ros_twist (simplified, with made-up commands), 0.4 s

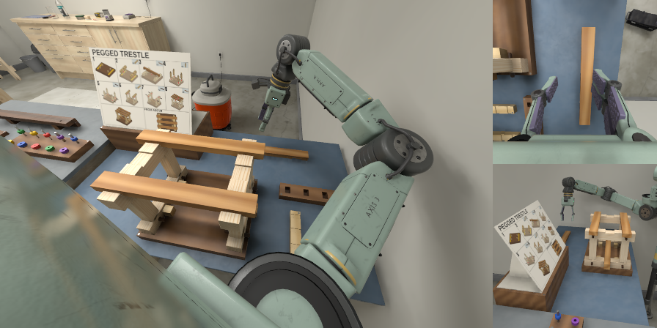R 721 266 204, -10 23 -97, 93 37 -1, 60. Base. Head 31 49. Camera 223 41 575, 56 34 -75, 52 -85 0

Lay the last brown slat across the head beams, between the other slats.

twist: {linear: {x: 0.106, y: -0.032, z: -0.200}, angular: {x: 0.00, y: 0.00, z: 0.00}}
gripper: {position: 0.060}
cmd_vel: {linear: {x: 0.000, y: 0.000}, angular: {z: 0.000}}
head: {pan: 0.00, tilt: 0.00}
